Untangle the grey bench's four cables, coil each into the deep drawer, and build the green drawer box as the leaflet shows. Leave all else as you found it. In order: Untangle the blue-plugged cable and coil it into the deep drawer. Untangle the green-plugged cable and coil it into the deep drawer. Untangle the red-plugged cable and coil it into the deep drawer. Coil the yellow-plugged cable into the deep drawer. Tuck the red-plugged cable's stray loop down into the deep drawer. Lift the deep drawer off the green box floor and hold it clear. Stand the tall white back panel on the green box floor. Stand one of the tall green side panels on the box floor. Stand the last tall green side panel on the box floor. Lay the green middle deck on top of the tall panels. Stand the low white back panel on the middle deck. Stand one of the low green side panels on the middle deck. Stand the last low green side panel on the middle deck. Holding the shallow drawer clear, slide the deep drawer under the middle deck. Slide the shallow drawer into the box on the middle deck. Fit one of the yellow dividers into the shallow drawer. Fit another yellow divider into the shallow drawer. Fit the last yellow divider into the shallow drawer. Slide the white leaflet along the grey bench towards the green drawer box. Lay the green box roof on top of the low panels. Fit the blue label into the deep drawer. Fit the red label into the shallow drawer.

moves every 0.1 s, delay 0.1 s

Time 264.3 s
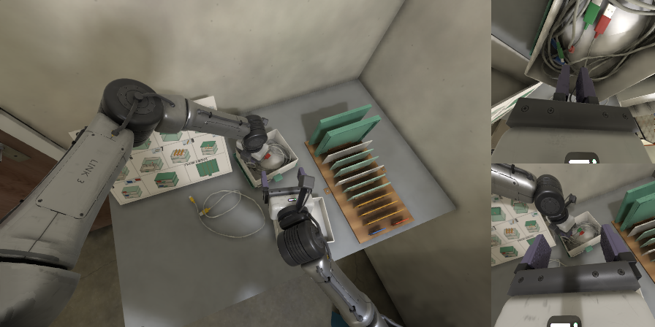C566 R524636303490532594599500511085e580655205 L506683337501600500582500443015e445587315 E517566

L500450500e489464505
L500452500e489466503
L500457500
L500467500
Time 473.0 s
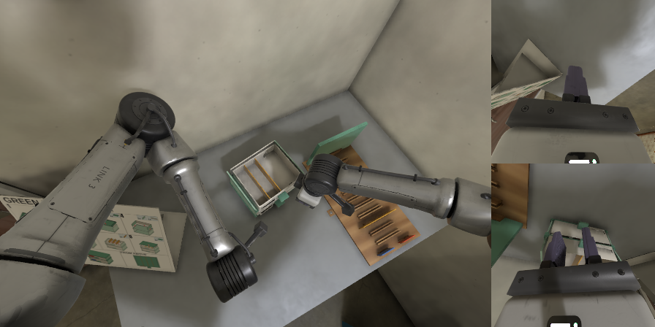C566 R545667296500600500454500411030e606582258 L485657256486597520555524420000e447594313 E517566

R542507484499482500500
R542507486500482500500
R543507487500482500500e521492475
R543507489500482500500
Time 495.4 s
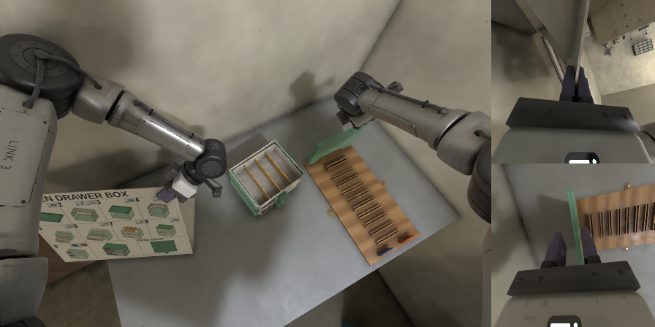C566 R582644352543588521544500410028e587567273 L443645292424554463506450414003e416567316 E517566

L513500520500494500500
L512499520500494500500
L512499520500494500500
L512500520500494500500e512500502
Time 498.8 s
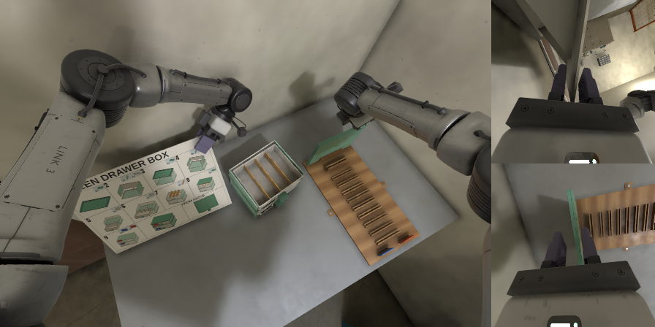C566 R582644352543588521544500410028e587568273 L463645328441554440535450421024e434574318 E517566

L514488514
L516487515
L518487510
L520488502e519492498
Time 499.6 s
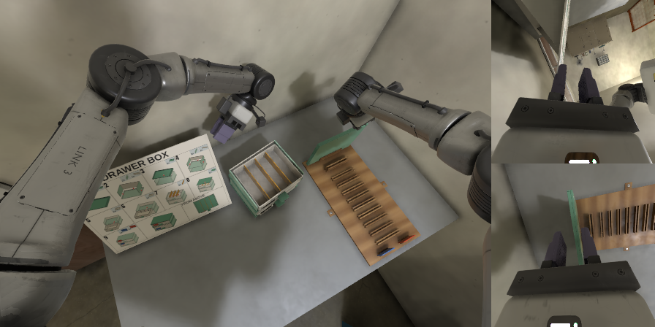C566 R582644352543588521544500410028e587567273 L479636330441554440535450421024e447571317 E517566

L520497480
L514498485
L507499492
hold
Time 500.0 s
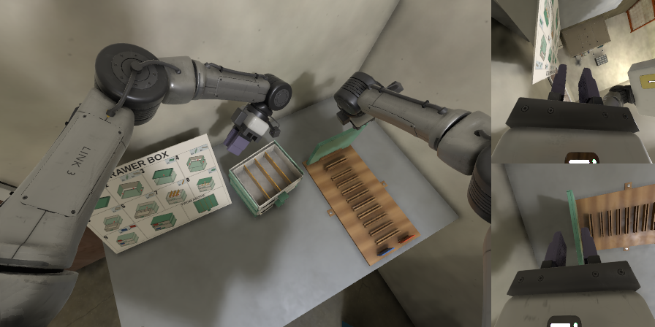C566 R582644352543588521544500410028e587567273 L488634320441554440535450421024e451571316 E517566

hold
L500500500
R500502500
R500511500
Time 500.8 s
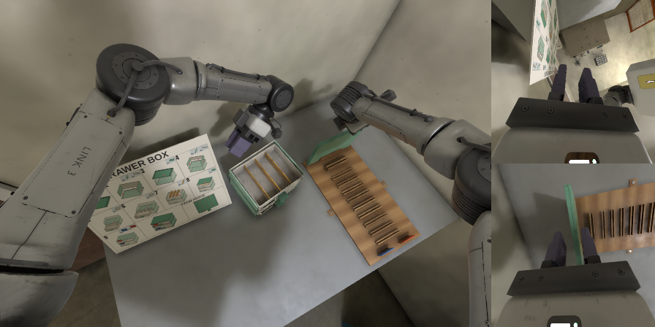C566 R583652352543588521544500410028e585573273 L488634320441554440535450421024e451571316 E517566

hold
hold
hold
hold
R500507500
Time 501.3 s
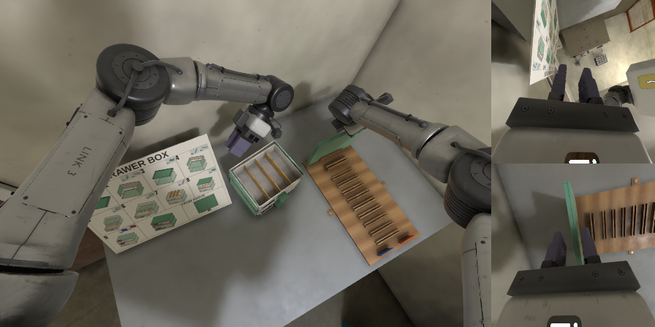C566 R582654352543588521544500410028e585576273 L488634320441554440535450421024e451571316 E517566

R500513500
R500517500
R500517500
R500515500
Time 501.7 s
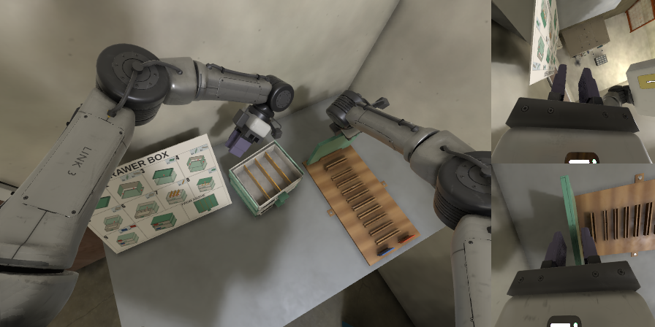C566 R582660352543588521544500410028e584580273 L488634320441554440535450421024e451571316 E517566

R500512500
R500507500
hold
R500500500501500500500
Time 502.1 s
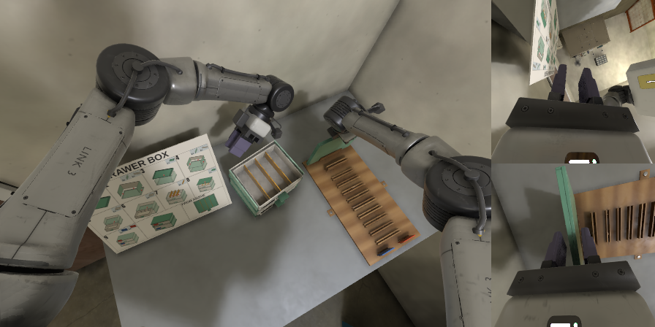C566 R582664352543588521544500410028e582584273 L488634320441554440535450421024e451571316 E517566

R500500500501500500472
hold
hold
hold
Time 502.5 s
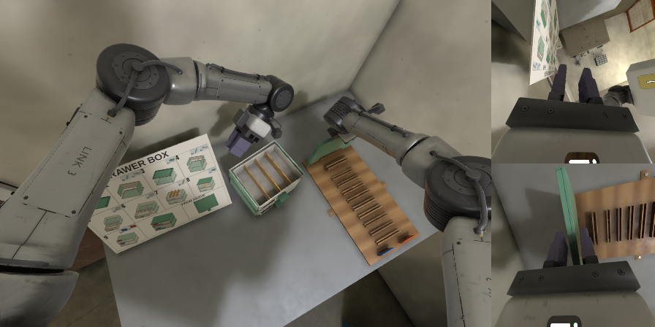C566 R582664352543588522544501410019e582584273 L488634320441554440535450421024e451571316 E517566

hold
hold
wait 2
R500488500 L502499497499501496506e499496501
R501476498 L504498494498504492500
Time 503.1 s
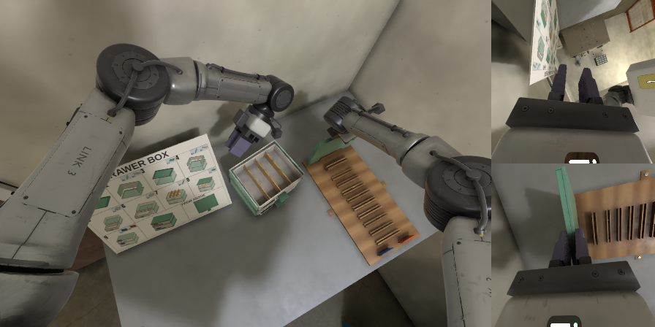C566 R582664352543588522544500410012e582584273 L488634320441554440535450421024e451571316 E517566

R507471491499501505500e523474492 L506497492498506489500
R511474480498501511500 L507497490497507487500
R516480470498501514500 L508498488496508486500
R517486464498502517500 L508497487496508485500
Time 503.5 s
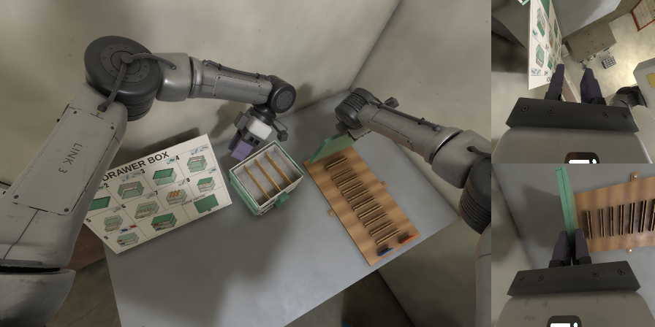C566 R585653347536591520543503410012e592574269 L490633316445561442521443421030e448568317 E517566

R515488462498502518500 L508496487496508484500
R512488463497502519500 L508496488497509485500
R509488463497502519500e536493462 L508497488497509486500
R507488462497502518500 L508496487497510485500
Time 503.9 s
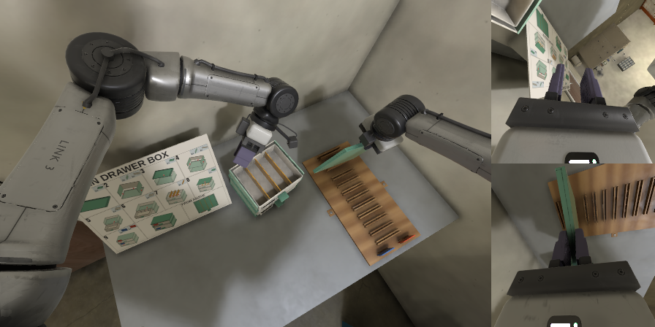C566 R591648331512598517539511409012e612570254 L494632311453569446496437423030e443567317 E517566

R505487462496501518500 L508497487497510485500e492497501
R503487462496501518500 L508497488498510486500e493497501
R502486462496502519500 L509496488498510486500e493498501
R501487461495502519500 L508496488498510486500
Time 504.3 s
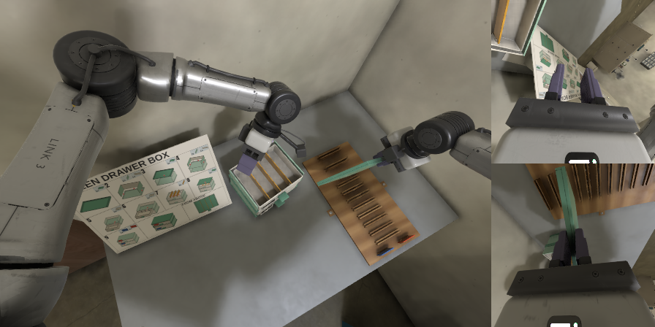C566 R593642315485598512533516407012e625568237 L498631305461577449470437428030e440567318 E517566

R500487461495502518500 L508496488499511486500
R499487461495502518500 L508497487499511486500
R498486461494501518500 L508496487499511486500
R498486461494501518500 L508496488500511487500
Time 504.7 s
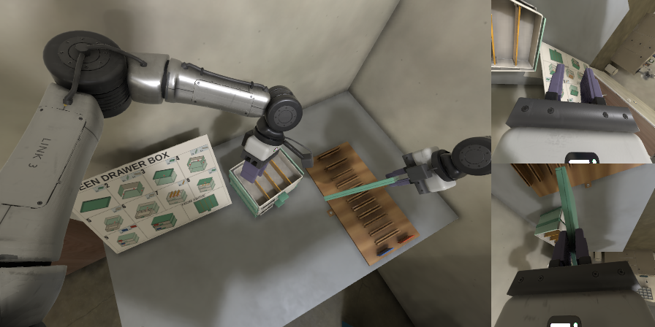C566 R593637298460591507526518405012e633570220 L501630300470583454446445436030e437567318 E517566

R497485462494501518500 L508496489500510488500
R496485461494501518500 L507497490500509489500
R493485461494501519500 L506497491500509490500e498499501
R491485460493501519500e504500468 L506498491501509490500e498499501
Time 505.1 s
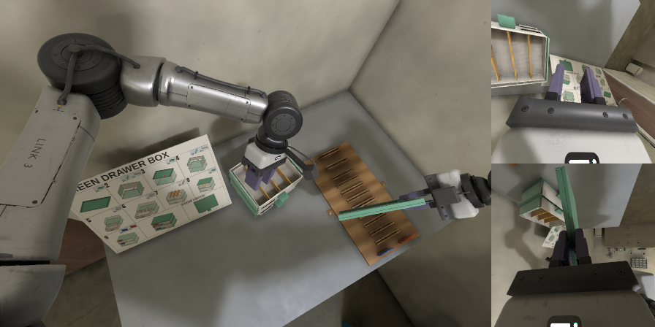C566 R591630281438578500520516403012e637572204 L504628295479588457428457446030e435568318 E517566

R490485460493500518500e503498468 L506497491501508491500e498498501
R488484461493500517500e501500470 L506496491501508491500e498501501
R486485462493500517500e500501472 L507497491502510490500e498503501
R485486464494500516500e499500474 L507497490502511489500e498502501
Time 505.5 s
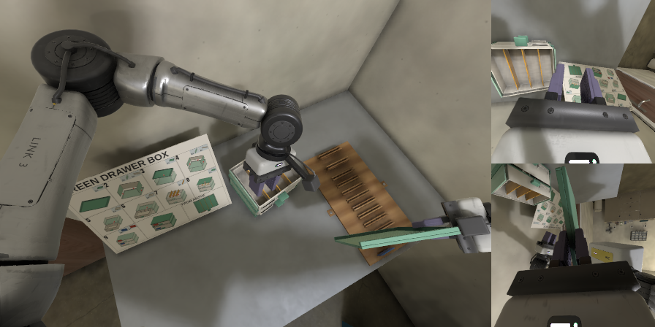C566 R587623264419559494515511402012e638571190 L507626291487591461416469456030e434567318 E517566

R488489472495500513500 L508496488502512488500e498501500
R492492480496500510500 L508496487503512488500e498500500
R496496490 L508496488503512489500
L509495488503513489500
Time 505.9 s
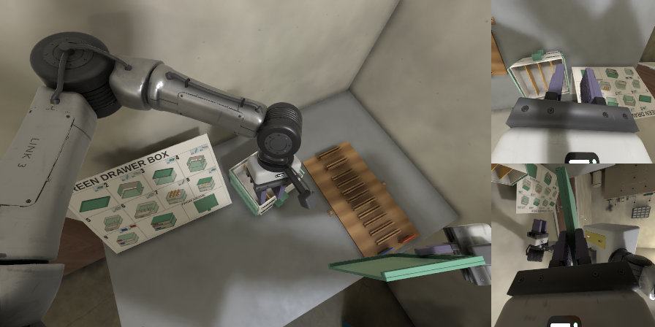C566 R581618252410542490514507401012e638571180 L510624286497594466405486471030e433567318 E517566

L509495488504513489500
L508496488504512489500
L504498493503507493500
L501499498
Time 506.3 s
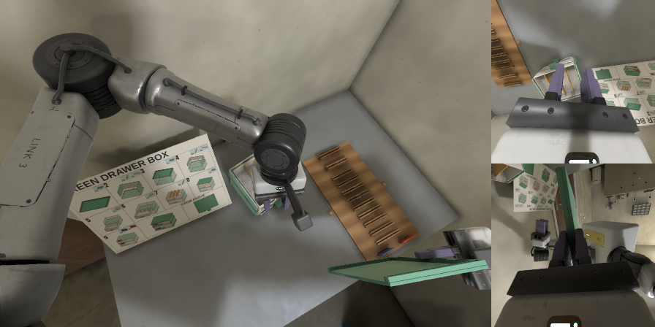C566 R581618251409541490514506401012e638571180 L514622280506596471401504490030e434568318 E517566

R500499500500500501500 L500500500500500500500
L500500500
L500500500500501500500
L503498496502505497500
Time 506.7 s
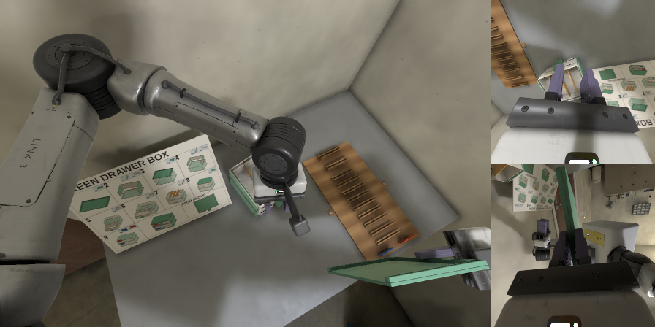C566 R581617251409540490514506401012e638571180 L515622280508596472400506492030e434568318 E517566

L507497491504510492500
L508496488506512490500
L508495487506513490500
L508495488506513490500e506495500
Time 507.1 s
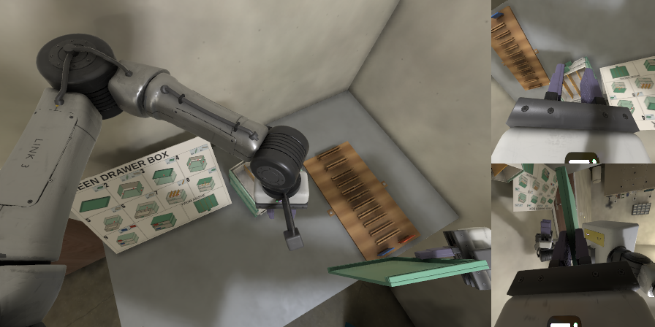C566 R581617251409540490514506401012e638571180 L517621276515596477402517507030e435568318 E517566

L508496489506512491500
L507496490506510492500
L506497491506509493500
L506497492506509494500
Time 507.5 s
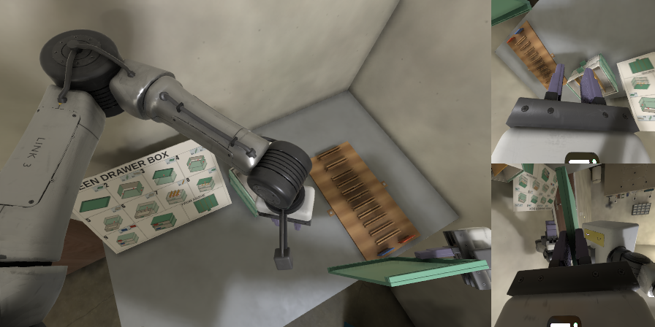C566 R581618251409540490514506401012e638571180 L520619271524596483408528526030e438566318 E517566

L506497492506509494500
L506496491506510493500
L506496490507510493500
L508495489508511493500
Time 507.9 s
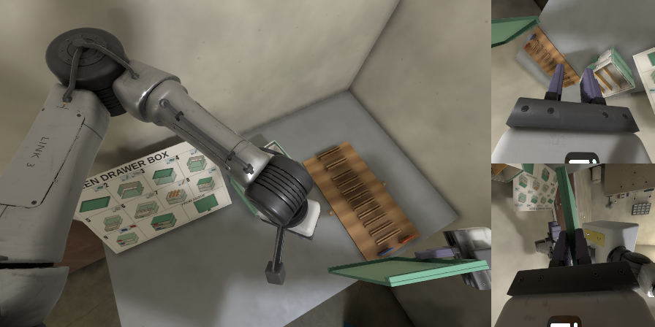C566 R581618251409540490514506401012e638571180 L523618267531594488416533542030e441565318 E517566

L509495488509512492500
L508495488510513492500
L507495488510513492500
L508495488510512493500
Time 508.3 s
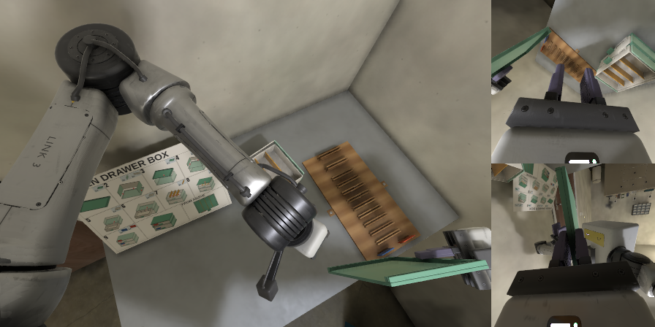C566 R581618251409540490514506401012e638571180 L527615262540591495429535562030e445563317 E517566

L509495488510512493500
L509495488511512493500
L508495488512512493500
L508495487512512493500
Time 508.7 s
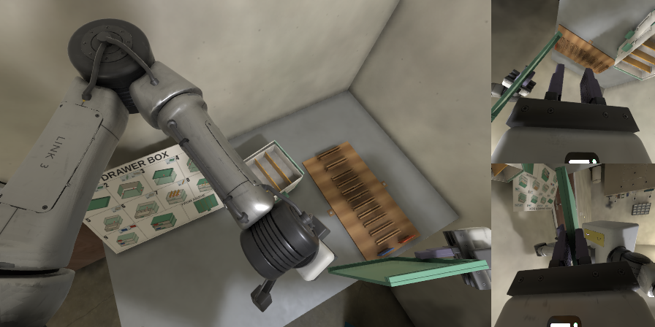C566 R581618251409540490514506401012e638571180 L530613257549587501446530579030e452561316 E517566

L508495487511511494500
L508495488512511494500
L508494488513511494500
L508494488513511495500
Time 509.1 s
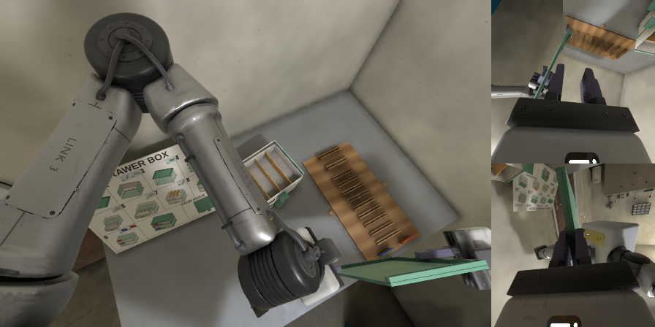C566 R581618251409540490514506401012e638571180 L534611251558581507464518591030e460558314 E517566

L508495488513511495500
L507495489512510495500
R500500500 L507495489511509495500
L506496491509507496500
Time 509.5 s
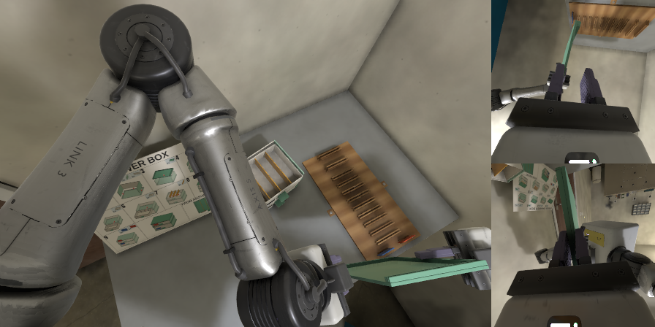C566 R581618251409540490514506401012e638571180 L537609246566574512479502598030e468553310 E517566

L504497493507506497500
L502498497504503498500
L501500499
L500501500500500500500
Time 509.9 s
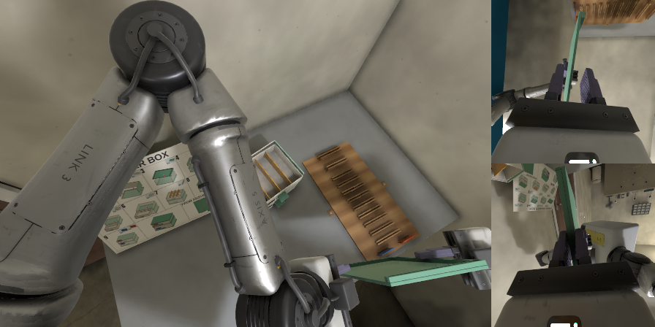C566 R581618251409540490514506401012e638571180 L539607244570570514486494599030e472551308 E517566

L500500500
hold
hold
L504504501
L508508502
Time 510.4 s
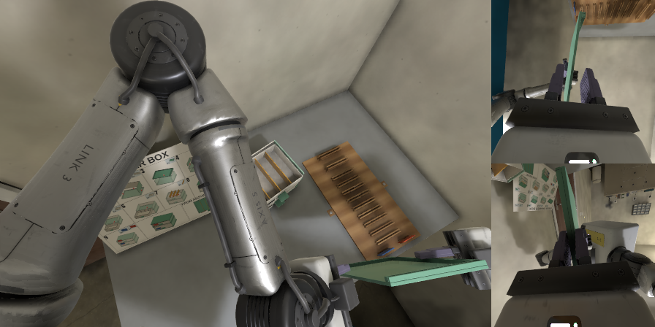C566 R581618251409540490514506401012e638571180 L539608244570571514486494599030e473551308 E517566

L510510502
L511510502501500500500
L510510502
L509510502500501500500
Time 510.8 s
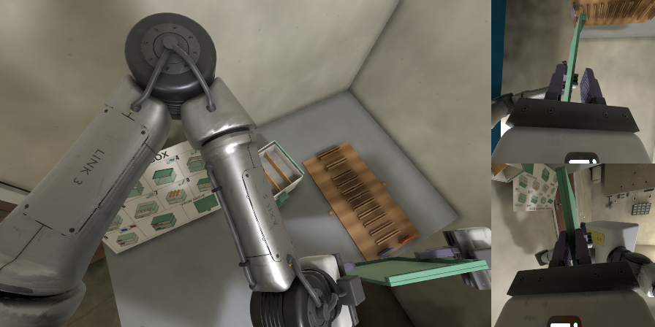C566 R581618251409540490514506401012e638571180 L543612245569571514486493599030e475554307 E517566

L508509502
L507507502
L505504501
hold
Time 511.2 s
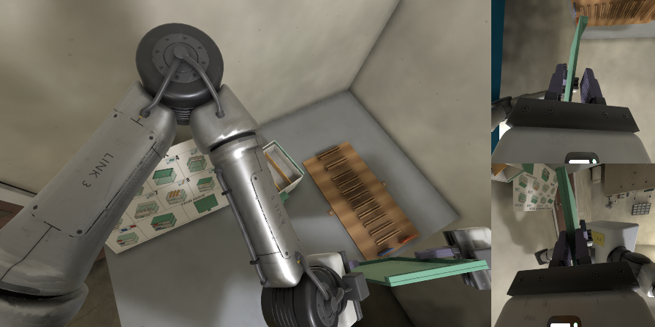C566 R581618251409540490514506401012e638571180 L547616245569571514487494599030e476557306 E517566

hold
L499499500500500500470
hold
L500500500
hold
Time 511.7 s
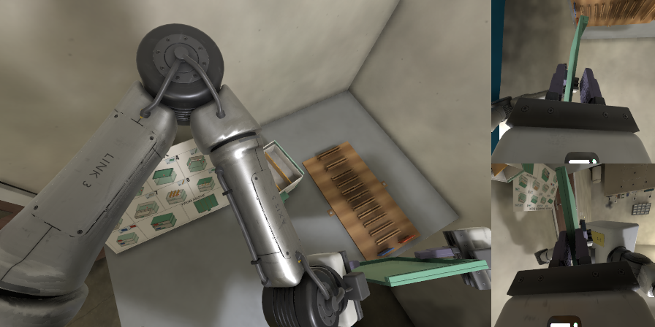C566 R581618251409540490514506401012e638571180 L547616245569571514487494599024e477557306 E517566

hold
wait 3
R500500500500500500516
hold
hold
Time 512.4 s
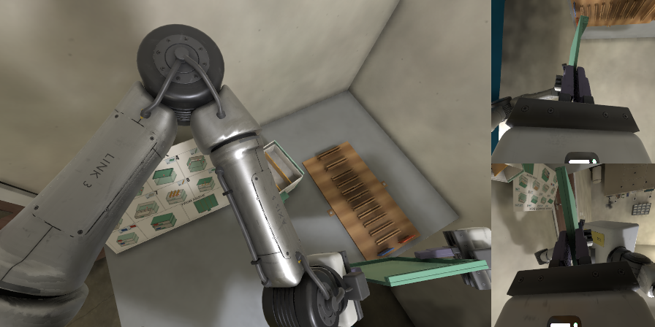C566 R581618251409540490514506401012e638571180 L547616245570571514487494599004e477557306 E517566

hold
hold
hold
R504498501
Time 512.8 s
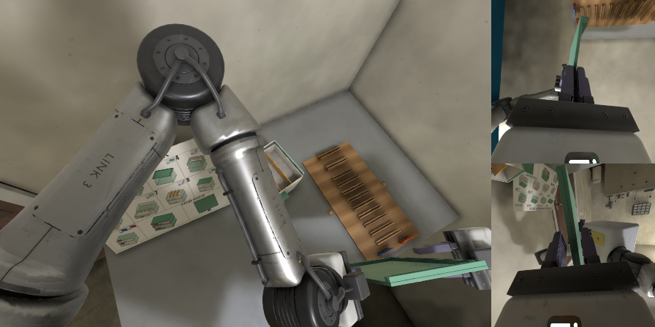C566 R581618251409540490513506401028e638571180 L547616245569571514487494599004e477557306 E517566

R512495501
R519492502
R522490502
R521490503
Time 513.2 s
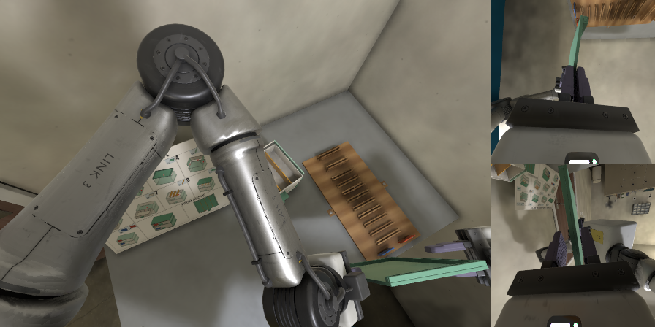C566 R587615251409540490513506401028e638571179 L547616245569571514487494599004e477557306 E517566

R518492502
R512495501
hold
L502501501500498499500
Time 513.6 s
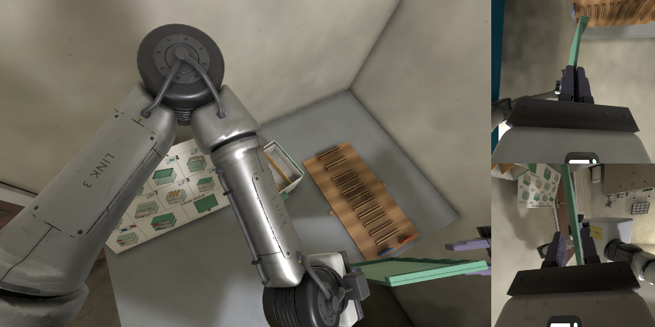C566 R594612252409540490514506401028e638570178 L547616245569571514487494599004e477557306 E517566

R500500501 L504503503499494498500
L507505504497490497500
L510507506496486496500
L511508507496484495500
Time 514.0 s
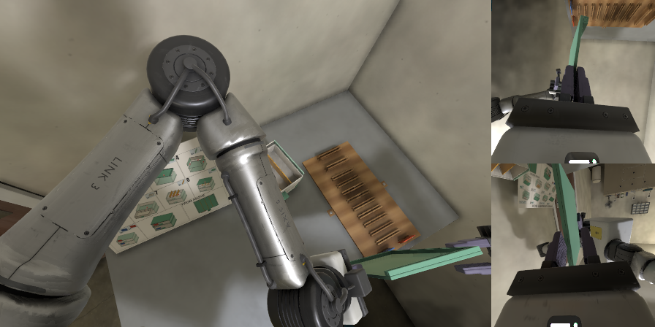C566 R594612252409540490514506401028e638570179 L549618247569569519476497597004e478560306 E517566

L511509508496484495500
L510509508496484494500
L509509508496484494500
L508509508496484494500
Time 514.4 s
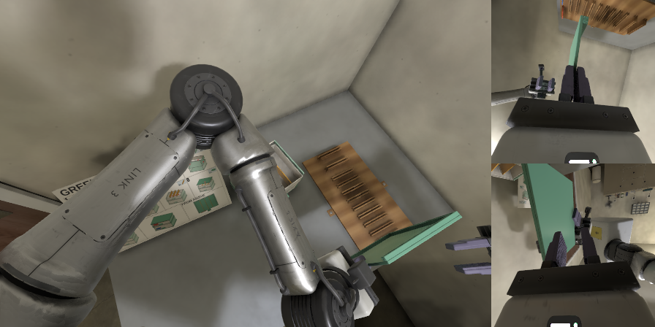C566 R594612252409540490514506401028e638570179 L554622250568566532453506588004e482570304 E517566

L507509508496484493500
L506509508497485493500
L506509508497485492500
L505509508497485492500
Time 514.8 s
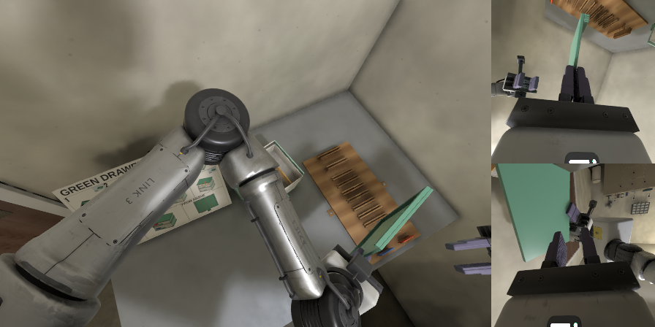C566 R594612252409540490514506401028e638570179 L557626254565561544434517573004e484579301 E517566

L504508507497486492500
L503507507497487493500
L502507506498488493500
L501506506498489493500
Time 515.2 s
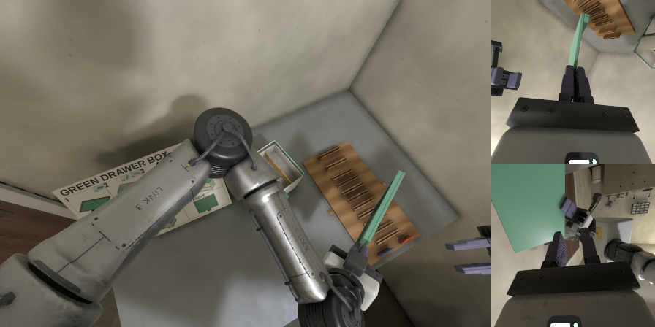C566 R594612252409540490514506401028e638570179 L559630257561557555423528557004e485587299 E517566

L501507506498489493500
R497501502502499500500 L501508508498488492500
R492503505506499499500 L501508508498487490500
R487505510510498498500 L500508508498486490500
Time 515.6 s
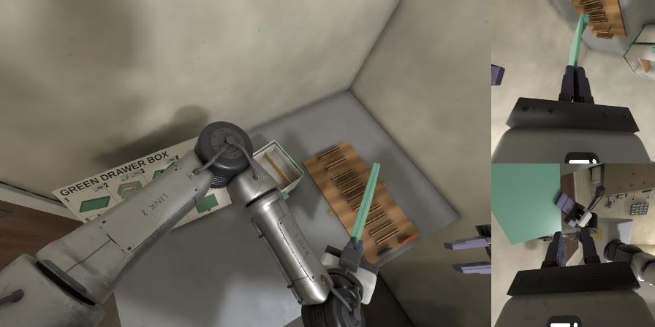C566 R593612253409541490514509401028e638570179 L559633260557552564418540541004e486594296 E517566

R483507513514497497500 L500509508498486489500
R480509516516497497500 L500509509498487489500
R479509516517497497500 L500509508499487489500
R478509517517497496500 L499508508499487488500
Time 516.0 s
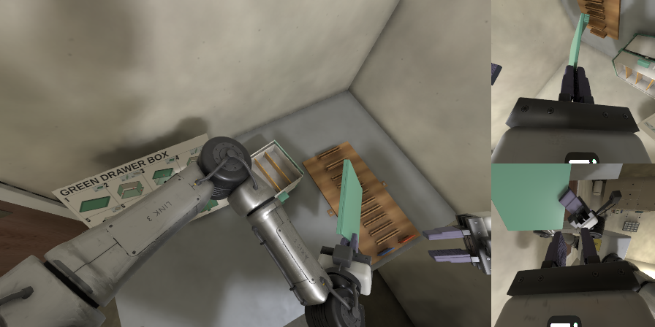C566 R585616259411546496519529406028e638571183 L559637264550546573419554522004e485602293 E517566

R479509517517497496500e501499514 L499508508499487487500
R483507513513497497500e500500513 L499507507500490490500
R493502506507499498500e500500504
hold
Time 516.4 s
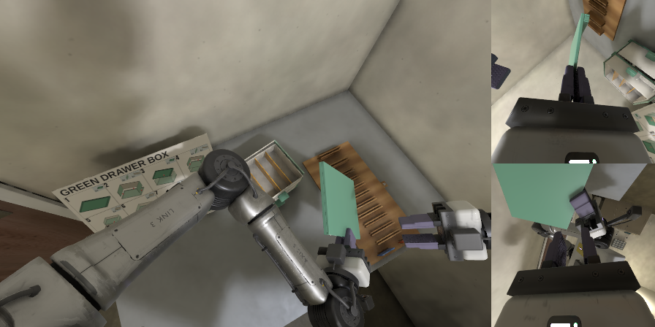C566 R579620264414551502526547416028e640573188 L560642266544539581426567508004e486611288 E517566

R501499500500500500500
R500500500
hold
R497502502502499500500 L500501501500499498500
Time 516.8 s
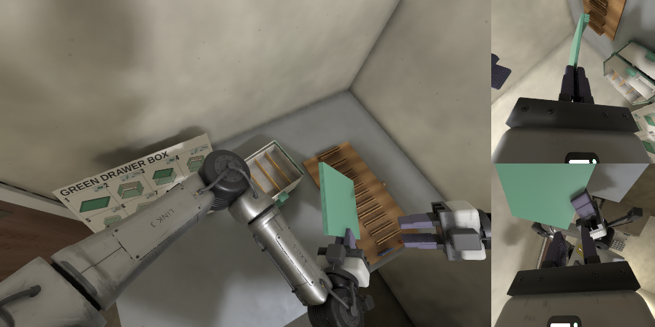C566 R577619265414551503525547416028e638572189 L559640267544539581426567509004e484609290 E517566

R488505509509498498500 L499503504500495495500
R480508515515496496500 L498505506500492492500
R478509517517496494500 L498506506500491490500
R479509517517496494500 L498507506501491490500e493520490
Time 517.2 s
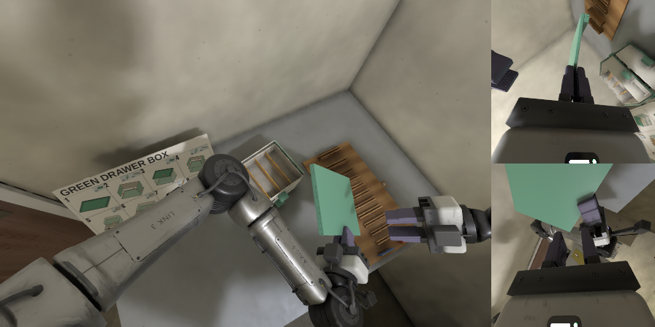C566 R571622270416554507531559425028e638573192 L558642269541536584432573502004e484612288 E517566

R479509516516495494500 L497507507501491489500e489526487
R479509516516495494500 L496508507501490487500e488527486
R479508517516495494500 L495508508501489486500e488526485
R479508516516495494500 L494509508502489486500e488526484
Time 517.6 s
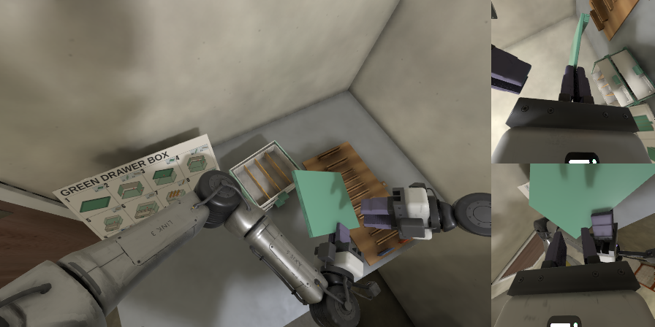C566 R562626277420558515542572444028e637575201 L557646272533528590447584493004e480622283 E517566

R478509516516495493500 L493509509502490486500e488524484
R479509517515495493500 L492509509502490486500e487522484
R479508518515494493500 L492508508502491485500e487521483
R479509517515494492500 L491509508503491485500e487520482
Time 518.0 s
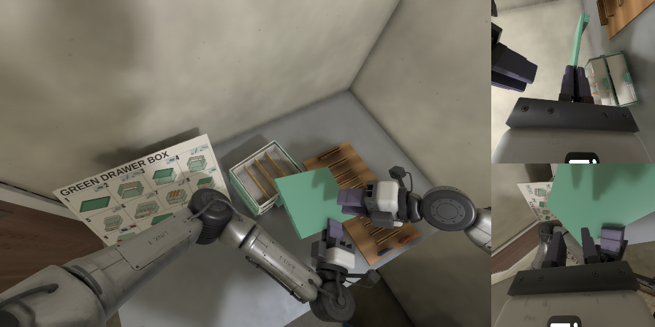C566 R552629285425562523554577466028e635577210 L554649276524520595468594488004e474632276 E517566

R479509516515494492500 L489509508503491485500e488519482
R479508516515494492500 L489508508503491486500e488518482
R480509517514494491500 L489508508504492486500e489517481
R480509517514494490500 L490507507504493487500e490514483
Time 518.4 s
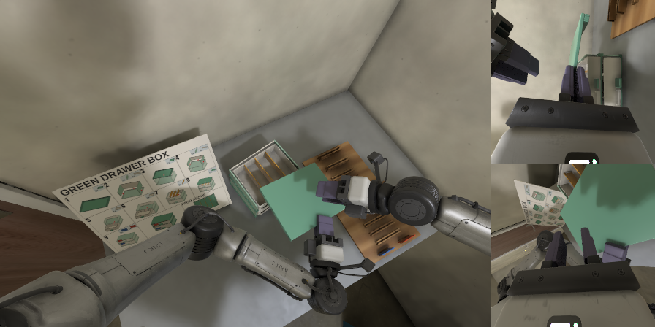C566 R543633292430565530565575490028e631578222 L549653279514511598492599490004e469641268 E517566

R479509517514494491500 L492506505502495491500e493510487
R479508516514494491500 L495504503501497495500e496506491
R480508516513494490500 L498501502501498498500
R479508517513493489500
